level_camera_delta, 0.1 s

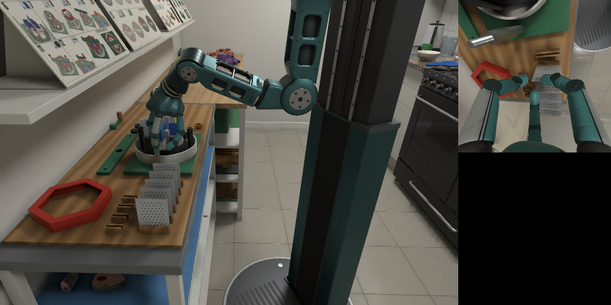R -188 368 741, -21 97 -11, 75 9 -66, 27, tips 0 -22 152, 19 11 153, -19 11 152. Base. Camera 527, 0 47 88, 100 0 0

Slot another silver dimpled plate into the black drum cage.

R524520483507487501501t500501500i500501500m501500500 B500500500
